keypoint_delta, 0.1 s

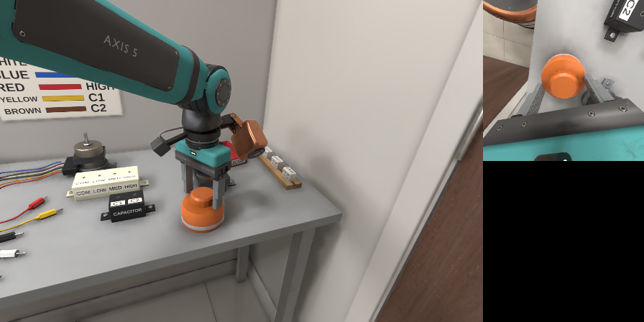R -63 321 451, 0 100 0, -79 0 61, 77. Camera 389, 3 46 89, 100 -7 0

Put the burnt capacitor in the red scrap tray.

R500489501500499501500499501
